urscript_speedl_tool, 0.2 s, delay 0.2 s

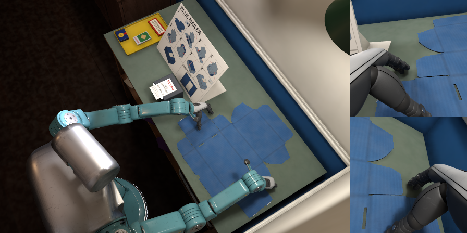R 395 1381 250, -12 99 9, 99 12 -2, 96, tips 15 -8 124, 21 102 125, 4 103 125. L 164 1378 561, 35 87 -35, -57 -10 -82, 95, tips 15 8 124, 21 -100 126, 4 -102 125. Base. Camera 1407, 1 92 39, 100 -1 0

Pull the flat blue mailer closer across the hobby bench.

speedl(in_tool([0.000, 0.000, 0.000, 0.00, 0.00, 0.00]), a=5) # right
rq_move(0) # right
set_thumb([0.000, 0.000, 0.000]) # right
set_index([0.000, 0.000, 0.000]) # right
set_middle([0.000, 0.000, 0.000]) # right
speedl(in_tool([0.000, 0.000, 0.000, 0.00, 0.00, 0.00]), a=5) # left
rq_move(2) # left
set_thumb([0.000, 0.000, 0.000]) # left
set_index([0.000, 0.000, 0.000]) # left
set_middle([0.000, 0.000, 0.000]) # left
set_base([0.000, 0.000, 0.00])
